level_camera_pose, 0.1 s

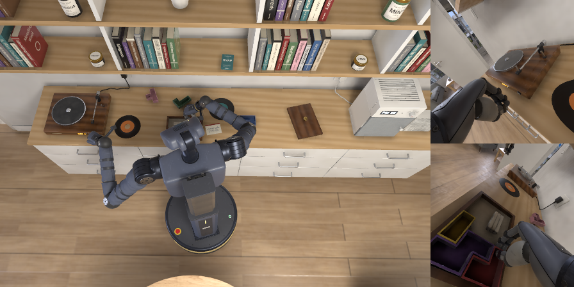R -157 1790 1013, 2 100 -1, -100 2 7, 0, tips 14 39 124, 24 54 125, 6 55 125, -10 42 56, -22 42 51. L -702 1712 829, -11 97 22, 86 21 -47, 0, tips 15 -45 123, 24 -51 125, 6 -51 124, -10 -43 56, -22 -42 51. Base. Camera 1829, 0 91 42, 100 0 0
R461947503502600499400502507000t500500500i500500500m500500500r500500500l500500500 L324928457489597522586521453000t500500500i500500500m500500500r500500500l500500500 B500500500

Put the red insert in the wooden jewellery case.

R461948503502600499400502507005t500497500i500503500m500504500 Lt502488495i497507497m500505498
